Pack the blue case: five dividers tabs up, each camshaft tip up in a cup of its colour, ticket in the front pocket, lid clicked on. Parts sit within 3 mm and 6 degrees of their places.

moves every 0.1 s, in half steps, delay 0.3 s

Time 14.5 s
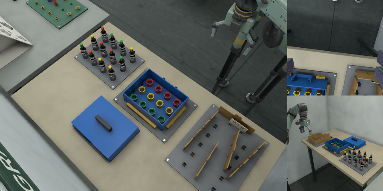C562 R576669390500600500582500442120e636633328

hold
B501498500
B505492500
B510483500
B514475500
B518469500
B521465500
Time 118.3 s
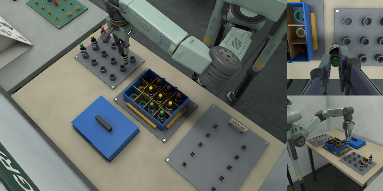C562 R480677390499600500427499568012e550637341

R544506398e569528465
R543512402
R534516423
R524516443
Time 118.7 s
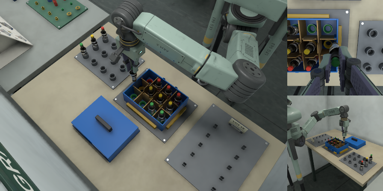C562 R489677369500600501427499568012e565640332

R513510470
hold
hold
R498500502
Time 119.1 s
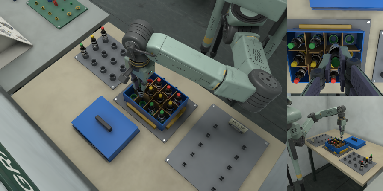C562 R495680354500600500427500568012e577645327

hold
hold
R500526502
R500554502e513510494
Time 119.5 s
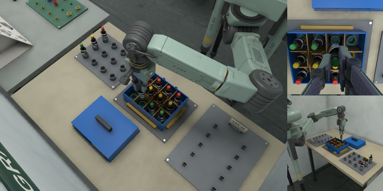C562 R495680353500600500427500568012e578646327

R500568500e517502497
R500560498e513506496
R500550498
R500540500
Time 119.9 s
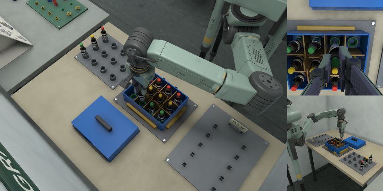C562 R495688354500600500427500568012e578647326

R500528500
R502514502
R500506500
R500502500
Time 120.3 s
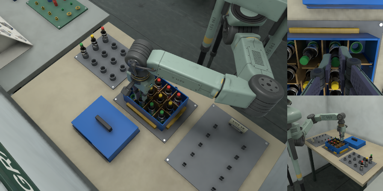C562 R495698353500600500427500568012e580649325

hold
hold
R500502500500500500511
hold
hold
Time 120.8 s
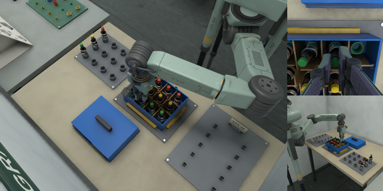C562 R495699353500600500427500568012e580650325

hold
hold
hold
R500486500
